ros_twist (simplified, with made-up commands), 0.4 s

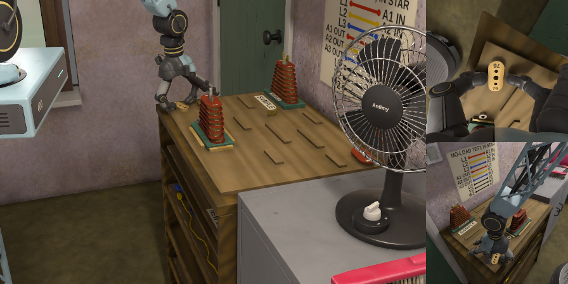R 443 599 19, 8 6 -100, 82 57 9, 35, tips 0 -31 157, 30 124 157, 0 28 160, -30 125 157. Camera 443 -1026 642, 6 90 -42, 100 -7 -1

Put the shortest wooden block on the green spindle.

twist: {linear: {x: 0.000, y: 0.000, z: 0.000}, angular: {x: 0.00, y: 0.00, z: 0.00}}
gripper: {position: 0.024}
thumb: {thumb_x: 0.000, thumb_y: 0.018, thumb_z: 0.000}
index: {index_x: 0.000, index_y: 0.000, index_z: 0.000}
middle: {middle_x: 0.000, middle_y: -0.018, middle_z: 0.000}
ring: {ring_x: 0.000, ring_y: 0.000, ring_z: 0.000}
